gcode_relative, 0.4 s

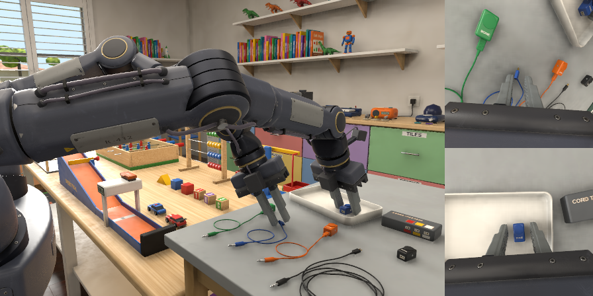R 776 -227 22, 43 1 -90, 3 -100 0, 36. L 595 -198 24, 28 -35 -89, 52 -72 45, 18. Camera 165 -693 304, 50 84 -19, 86 -51 -2

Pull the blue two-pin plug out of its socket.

T1 G91 G1 X-25.3 Y-7.2 Z43.4
T2 G91 G1 X-16.3 Y19.9 Z43.5
